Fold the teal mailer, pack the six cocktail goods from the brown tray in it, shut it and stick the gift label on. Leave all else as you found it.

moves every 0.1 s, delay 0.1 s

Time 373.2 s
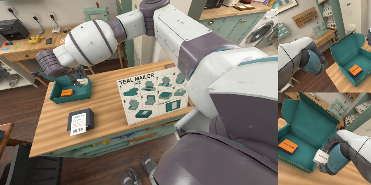C556 R406623354500600499482501598039t521526653i530585654m506586654e515544371 L334594342519597516493517402000t515447652i526438654m509444578e347579204 E464556

R468537513e475522489
R480545515e485525491
R491549511e492527493
R497545507e495525495
R499535503e498520496
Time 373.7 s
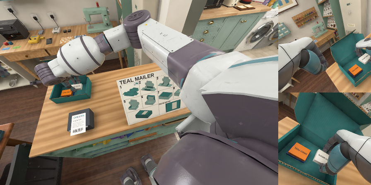C556 R390642358501600499482501598039t521526653i530585654m506586654e501556365 L334594342519597516493517402000t515447652i526438654m509444579e347579204 E464556

R501528501e499516497
R500518501
R502514500
hold
R501502501t501518496i500489497m500494498
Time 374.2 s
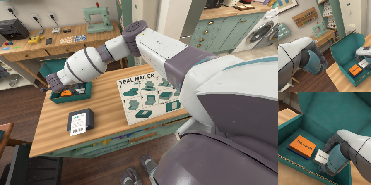C556 R390656359500600500482500598039t521526653i530585654m506586654e500563363 L334594342519597516493517402000t515447652i526438654m509444578e347579204 E464556

Rt500506499i500496499m500498499
Rt500499500i500501500m500501500
hold
Ri500501500m500501500
Rt500500499i500501500m500501500
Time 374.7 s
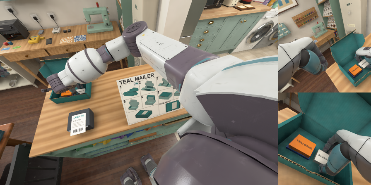C556 R390656359500600500482500598043t521524653i530587654m506587654e500563363 L334594342519597516493517402000t515447652i526438654m509444578e347579204 E464556

Rt500498500i500503500m500504500
Rt500495500i500508500m500507500
Ri500510500
Rt500498500i500509500
Rt500501500i499506500
hold
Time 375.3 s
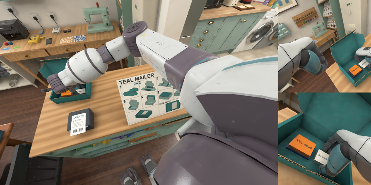C556 R390656359500600500482500598056t521519653i530596654m506594654e500563363 L334594342519597516493517402000t515447652i526438654m509444578e347579204 E464556

hold
R500488500i500500501
R500474500i500499501
R501460500i500497500e504476506
R504453497i500497499e505471507
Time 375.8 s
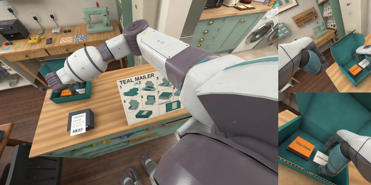C556 R390651359499600500482500598055t521521653i529598655m506595654e502561364 L334594342519597516493517402000t515447652i526438654m509444578e347579204 E464556

R509449491e509471507
R515452487i501499500e513474508
R527460487e521477510
R539472490e530483512
R548482500e541487513
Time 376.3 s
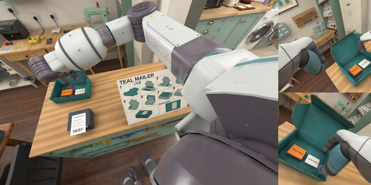C556 R397627355499600500482500598054t521521653i530595654m506595654e508547368 L334594342519597516493517402000t515447652i526438654m509444578e347579204 E464556

R552488511m500501500e549490513
R553494518e554493512
R552497521e555495509
R551499523e556495506
R550499524e557495504
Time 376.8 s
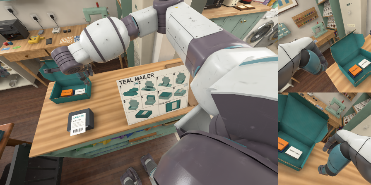C556 R423621359499600500482500598054t521521653i530595654m506595654e534542374 L334594342519597516493517402000t515447652i526438654m509444579e347579204 E464556

R550500524e558497501
R550500524500499499500e559497498
R550499524e559496494
R551501523e560497491
R551500522e560498488
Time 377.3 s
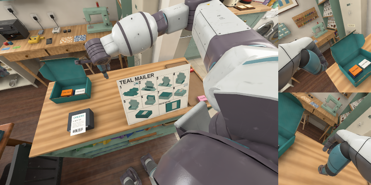C556 R450620372500600500481500598054t521521653i530595654m506596654e565540373 L334594342519597516493517402000t515447652i526438654m509444578e347579204 E464556

R551500522500499500500e560498485
R551501520e559500482
R552501520e558501478
R551499520500499500500e558501474
R552500520e555500472
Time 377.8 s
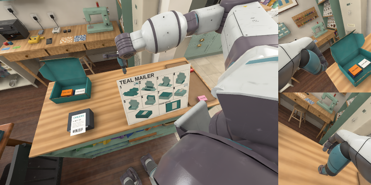C556 R478620382500600500479500598054t521521653i530595654m506596654e597540364 L334594342519597516493517402000t515447652i526438654m509444579e347579204 E464556

R552502518e552501470
R552501518e551503467
R552499518500499500500e549502464
R553502517e546503463
R552500517
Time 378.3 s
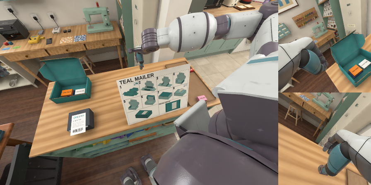C556 R506621392500600500478500598054t521521653i530595654m506596654e624541347 L334594342519597516493517402000t515447652i526438654m509444578e347579204 E464556

R553500517500499500500
R553501516
R553501516
R553500516
R553501515500499500500e526505463
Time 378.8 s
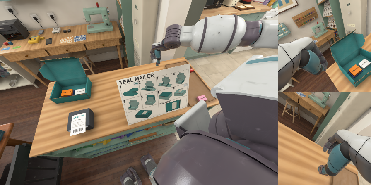C556 R534621401500600500476500597054t521521653i530595654m506596654e643542326 L334594342519597516493517402000t515447652i526438654m509444579e347579204 E464556

R553500515e524505463
R553500515e521504465
R554499513e518502467
R554501512500499500500e516503468
R554498512
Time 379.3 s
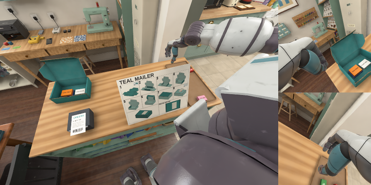C556 R562621408500600500475500597054t521521653i530595654m506596654e654544307 L334594342519597516493517402000t515447652i526438654m509444579e347579204 E464556

R555499510
R554496507500499500500e512500471
R554498503e511502471
R553505498e509502473
R549516495
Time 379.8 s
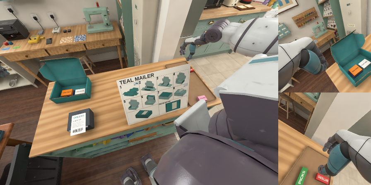C556 R591620412500600500473500596054t521521653i530595654m506596654e661545292 L334593342519597516493517402000t515447652i526438654m509444578e347579204 E464556

R536530496
R523541498e501501497
R511542499e498503506
R504533500e498503507
R500518500
